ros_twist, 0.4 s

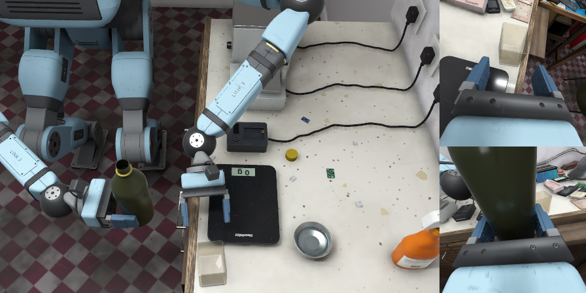R 653 300 839, 5 100 5, 100 -5 0, 70. L 664 454 800, 88 12 -46, 14 -99 0, 79. Camera 1095 494 1670, -59 -1 -81, -3 100 0

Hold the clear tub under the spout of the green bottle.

right_twist: {linear: {x: -0.001, y: 0.001, z: 0.000}, angular: {x: 0.00, y: 0.00, z: 0.00}}
right_gripper: {position: 0.064}
left_twist: {linear: {x: 0.113, y: 0.021, z: -0.076}, angular: {x: 0.00, y: 0.02, z: -0.02}}
left_gripper: {position: 0.079}
